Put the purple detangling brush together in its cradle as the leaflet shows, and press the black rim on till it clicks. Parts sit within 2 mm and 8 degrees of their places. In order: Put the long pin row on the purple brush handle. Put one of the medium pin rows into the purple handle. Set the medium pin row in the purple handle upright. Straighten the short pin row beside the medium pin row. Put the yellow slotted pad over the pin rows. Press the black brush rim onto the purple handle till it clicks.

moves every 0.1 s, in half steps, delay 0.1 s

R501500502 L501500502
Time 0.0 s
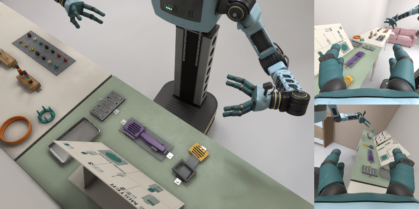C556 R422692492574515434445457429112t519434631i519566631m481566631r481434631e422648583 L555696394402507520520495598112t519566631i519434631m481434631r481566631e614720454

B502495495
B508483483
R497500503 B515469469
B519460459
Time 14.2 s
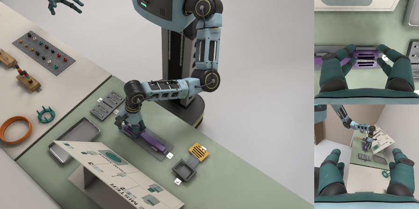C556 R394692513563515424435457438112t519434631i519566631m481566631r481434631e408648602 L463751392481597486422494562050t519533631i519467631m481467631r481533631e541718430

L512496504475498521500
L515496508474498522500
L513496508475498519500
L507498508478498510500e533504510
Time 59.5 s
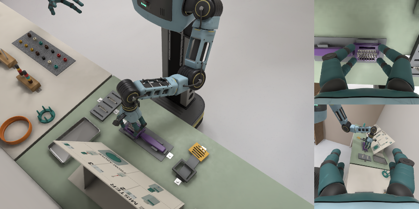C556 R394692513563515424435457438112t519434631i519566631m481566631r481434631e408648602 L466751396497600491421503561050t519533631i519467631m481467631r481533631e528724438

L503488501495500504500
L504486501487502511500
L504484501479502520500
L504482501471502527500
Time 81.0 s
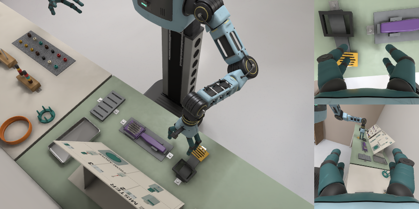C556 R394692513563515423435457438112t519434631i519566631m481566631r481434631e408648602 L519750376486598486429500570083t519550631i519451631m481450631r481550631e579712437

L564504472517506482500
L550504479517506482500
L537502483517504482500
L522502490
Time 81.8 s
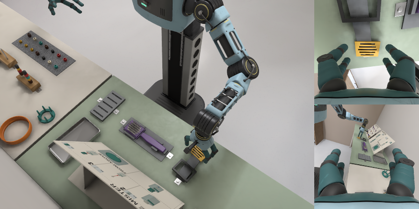C556 R394692513563515424435457438112t519434631i519566631m481566631r481434631e408648602 L534751369500600503432498574083t519550631i519451631m481450631r481550631e576706431

hold
hold
hold
L499500503
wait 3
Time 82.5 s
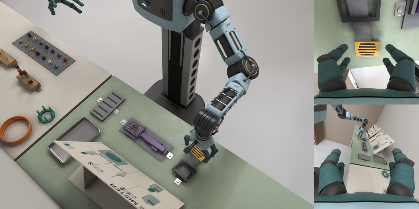C556 R394692513563515424435457438112t519434631i519566631m481566631r481434631e408648602 L533751370500600503432498574083t519550631i519451631m481450631r481550631e576706431

L504510505
L504522507
L504532507
L502536506
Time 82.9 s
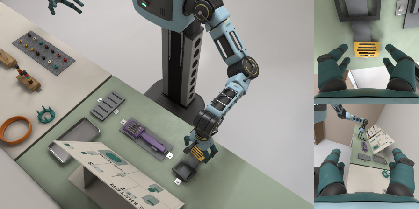C556 R394692513563515424435457438112t519434631i519566631m481566631r481434631e408648602 L534753370500600503432498574083t519550631i519451631m481450631r481550631e576707431

L501532502498500501500
L501526502
hold
hold
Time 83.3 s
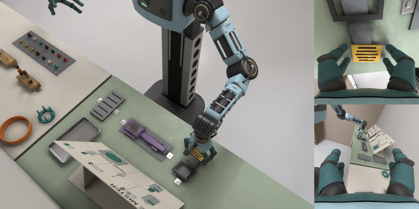C556 R394692513563515424435457438112t519434631i519566631m481566631r481434631e408648602 L534759370500600502432498574083t519550631i519451631m481450631r481550631e576709432

hold
Lt500495500i500505500m500505500r500495500
Lt500497500
Lt500484500i500525499m500525499r500475499
Lt500496500i500504500m500504500r500496500
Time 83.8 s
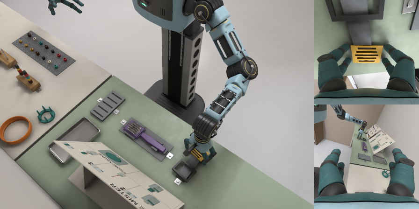C556 R394692513563515424435457438112t519434631i519566631m481566631r481434631e408648602 L534759370500600502432499574076t519546631i519454631m481454631r481546631e576709433

Lt500496500i500503500m500503500r500497500
Lt500489499i500517498m500517498r500482498
Lt500474495i500540489m500540489r500460489
Lt500462488i500556475m500556475r500444475
Lt500467492i500549481m500550481r500450481
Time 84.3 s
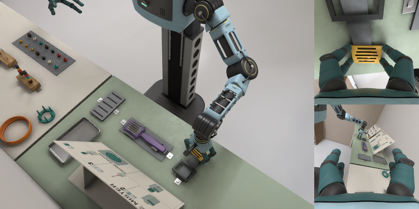C556 R394692513563515424435457438112t519434631i519566631m481566631r481434631e408648602 L534759370500600502432499574064t519540631i519460631m481460631r481540631e576709433

Lt500475495i500541488m500541488r500460488
Lt500483498i500531493m500531493r500470493
Lt500490500i500521497m500521497r500480497
Lt500493500i500515498m500515498r500486498
Lt500495500i500511499m500511499r500490499
Lt500495500i500510499m500510499
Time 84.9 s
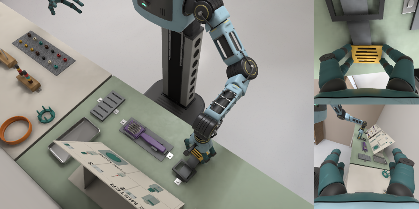C556 R394692513563515424435457438112t519434631i519566631m481566631r481434631e408648602 L534759370500600502432499574065t519541631i519460631m481460631r481540631e576709433

Lt500494500i500513499m500513499r500487499
Lt500491500i500516498m500516498r500484499
L501488502t500489500i500519498m500519498r500481499
L501468502r500481498
L486450509i500518498
L458440519m500518498
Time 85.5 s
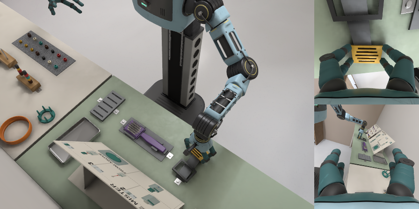C556 R394692513563515424435457438112t519434631i519566631m481566631r481434631e408648602 L534757370500600502432499574065t519541631i519460631m481460631r481541631e576708433

L426446531500498500500e478488478
L402464542500494500500e464494474
L388480549502490499500e457496472
L381492553501488502500e444508477
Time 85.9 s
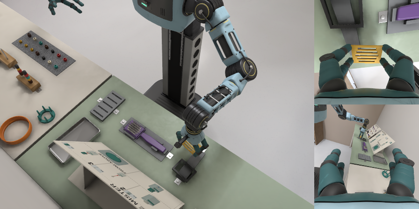C556 R394692513563515424435457438112t519434631i519566631m481566631r481434631e408648602 L523749374501600502431499573065t519541631i519460631m481460631r481541631e573707430

L379496554501488502500e437506477
L377498554501488502500e430508480
L378498552501488502500e427502476
L378498552501490502500e418506483
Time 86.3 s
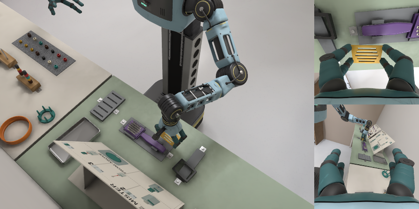C556 R394692513563515424435457438112t519434631i519566631m481566631r481434631e408648602 L502748383501600502427499568065t519541631i519460631m481460631r481541631e563708425

L384498550501490502500e416510490
L393500547501490502500
L406502540499490503500
L419502536
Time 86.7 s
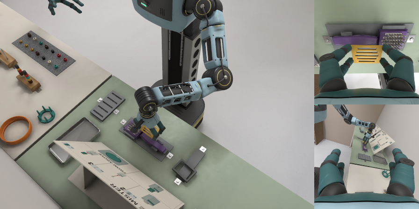C556 R394692513563515424435457438112t519434631i519566631m481566631r481434631e408648602 L484748390501600502423499564065t519541631i519460631m481460631r481541631e549709423

L436502530499496503500
L451502523
L467502515
L484502508
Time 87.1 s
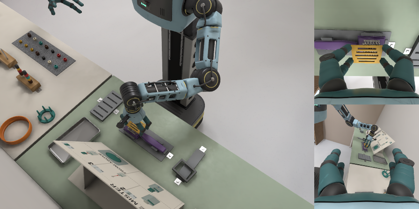C556 R394692513563515423435457438112t519434631i519566631m481566631r481434631e408648602 L470748396500600502420499560065t519541631i519460631m481460631r481541631e539711424

hold
hold
hold
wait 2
L504498501
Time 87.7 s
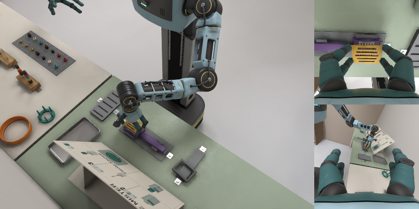C556 R394692513563515424435457438112t519434631i519566631m481566631r481434631e408648602 L467749397499600502420498560065t519541631i519460631m481460631r481541631e537711424

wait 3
L504502499
L504506499500502500500
L504510499
L504512499500504500500
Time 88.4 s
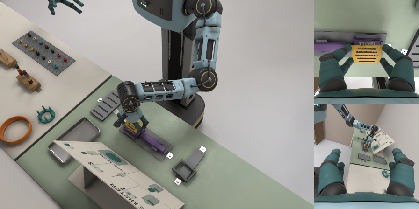C556 R394692513563515424435457438112t519434631i519566631m481566631r481434631e408648602 L468749397500600502421499561065t519541631i519460631m481460631r481541631e537711424

L502512499
L503514501
L503514501
L503514501
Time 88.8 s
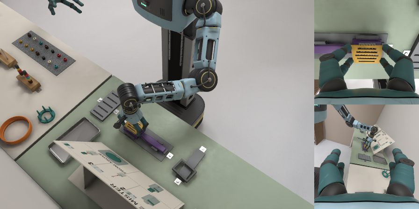C556 R394692513563515424435457438112t519434631i519566631m481566631r481434631e408648602 L468752397500600502422499562065t519541631i519460631m481460631r481541631e537711425

L503514501
L503514501
L503514501
L503512501
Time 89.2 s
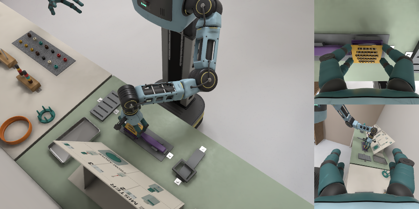C556 R394692513563515424435457438112t519434631i519566631m481566631r481434631e408648602 L468754397500600502422499562065t519541631i519460631m481460631r481541631e537712425

L503510501
L503508501
L503508501
L502506499
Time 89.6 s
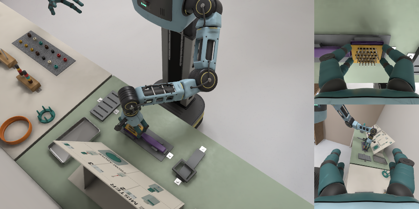C556 R394692513563515424435457438112t519434631i519566631m481566631r481434631e408648602 L468756397500600502422499562065t519541631i519460631m481460631r481541631e538713426

L502506499
L503500501
hold
hold
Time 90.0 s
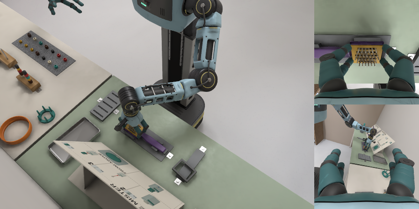C556 R394692513563515423435457438112t519434631i519566631m481566631r481434631e408648602 L468757397500600502422499562065t519541631i519460631m481460631r481541631e538713426

hold
hold
hold
Lt500491499i500517498m500517498r500483498
